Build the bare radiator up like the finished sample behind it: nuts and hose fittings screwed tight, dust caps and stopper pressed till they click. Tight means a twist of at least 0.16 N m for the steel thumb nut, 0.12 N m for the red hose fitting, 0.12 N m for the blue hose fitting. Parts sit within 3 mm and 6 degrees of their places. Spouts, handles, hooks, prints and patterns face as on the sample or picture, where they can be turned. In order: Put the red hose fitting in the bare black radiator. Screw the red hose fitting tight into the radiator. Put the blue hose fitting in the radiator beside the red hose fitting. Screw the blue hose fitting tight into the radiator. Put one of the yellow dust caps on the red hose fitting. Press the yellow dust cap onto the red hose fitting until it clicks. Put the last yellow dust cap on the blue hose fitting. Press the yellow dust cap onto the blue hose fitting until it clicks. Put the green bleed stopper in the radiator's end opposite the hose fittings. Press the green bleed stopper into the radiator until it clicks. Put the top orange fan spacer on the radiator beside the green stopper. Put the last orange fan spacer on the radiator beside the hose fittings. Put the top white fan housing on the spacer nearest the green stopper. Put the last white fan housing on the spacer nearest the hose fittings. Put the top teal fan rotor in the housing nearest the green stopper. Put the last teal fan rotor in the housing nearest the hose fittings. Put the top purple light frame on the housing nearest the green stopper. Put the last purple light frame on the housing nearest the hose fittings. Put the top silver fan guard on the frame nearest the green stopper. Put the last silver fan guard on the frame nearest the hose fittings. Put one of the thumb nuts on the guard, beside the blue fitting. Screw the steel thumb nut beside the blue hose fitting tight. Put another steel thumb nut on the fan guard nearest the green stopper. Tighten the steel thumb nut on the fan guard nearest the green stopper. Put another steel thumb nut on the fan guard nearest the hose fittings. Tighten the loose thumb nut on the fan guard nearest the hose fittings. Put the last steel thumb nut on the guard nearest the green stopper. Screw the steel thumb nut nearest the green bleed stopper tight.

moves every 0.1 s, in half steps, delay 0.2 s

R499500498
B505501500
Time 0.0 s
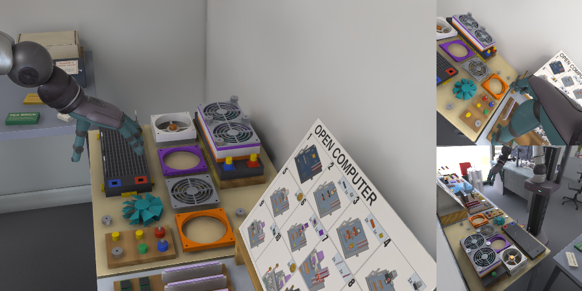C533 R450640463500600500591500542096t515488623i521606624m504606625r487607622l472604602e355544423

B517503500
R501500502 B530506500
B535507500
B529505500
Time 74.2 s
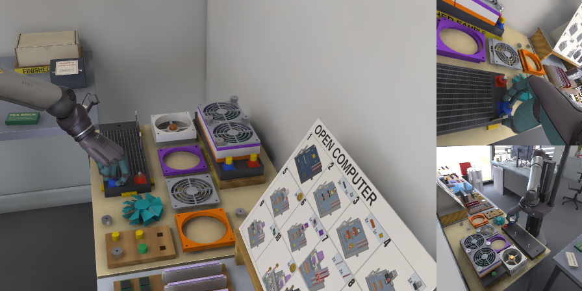C533 R439699519500600500596500470023t515528624i524566625m506566625r490543556l478542551e368595467

R499498496502422499500m500501500r500499506l501499505
R499498498502438499500
R500498497502444499500t501500500r500500504l500500503
R500498497502446499500
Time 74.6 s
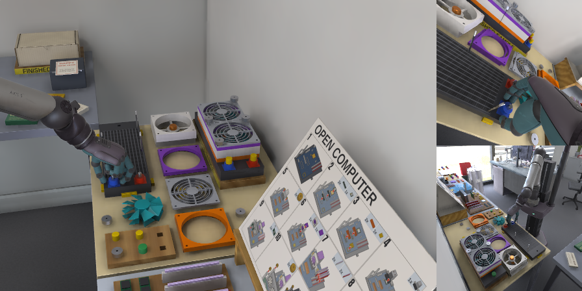C533 R439699518499600500598501520033t514523624i524571625m506571625r490540561l479539555e362594461

R500498497502450499500r500500502l500500502
R500498497500452497500
R502498499499452498500r500500501
R502498499499452498500
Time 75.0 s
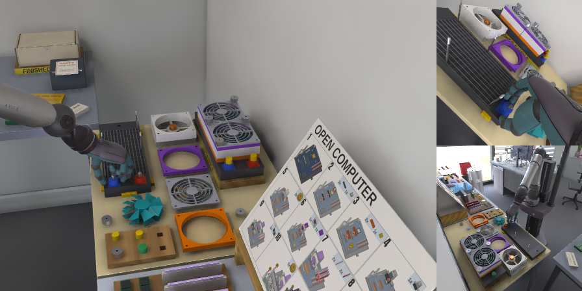C533 R439699518499600500588501548033t515523624i524571625m506571625r490540565l478539558e360594459

R502500499500450500500e524502492
R500498500502438499500
R500498500503424500500
R500496500503410500500
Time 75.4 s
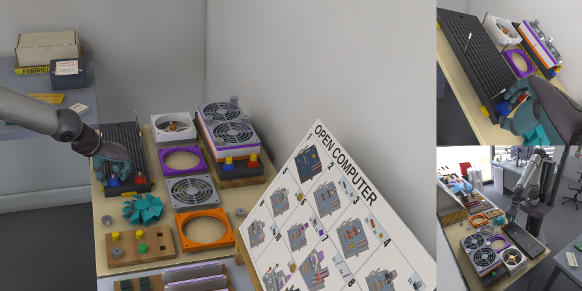C533 R439699518500600499572501569033t515523624i524571625m506571625r490540566l478540559e362594459

R500496500503398500500e587512475
R502498499502398499500
R500498497502426499500
hold
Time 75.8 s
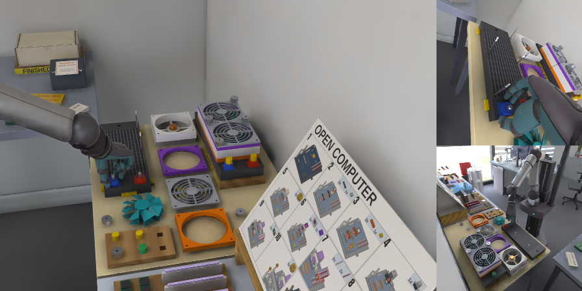C533 R439699518499600499540501592033t515523624i524571625m506571625r490540566l478540559e371595457

hold
R499498498500496500500
R499500498
Rt500501500i500497500m500498500
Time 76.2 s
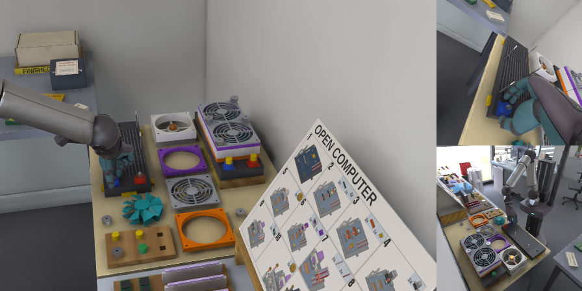C533 R439698518500600500502500600033t515523624i524571625m506571625r490540566l478540559e380597454

Rt500511500i500488500m500488500
R499498498500502500500i500488500
R499498498500518500500t500511500i500494500m500489500
R499498498500542500500t500501499i499498499m500499499
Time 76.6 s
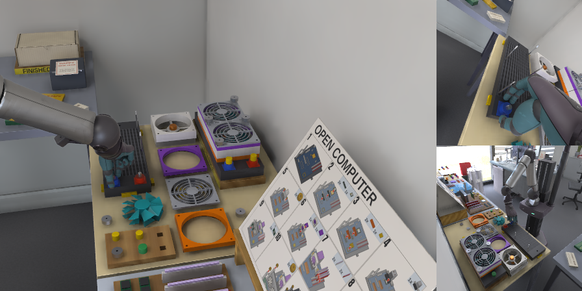C533 R439699518500600500501500600031t515524624i524569626m506570625r490540566l478540559e380597454

R499500498500570500500t501505498i499496498m500498498r500500499
R499500498500594500500t501510497i499494498m499496497r500500497l501500498
R499498498500596500500t502512496i499494498m499494497
R498498497502582499500t502512497r500500497l501501497
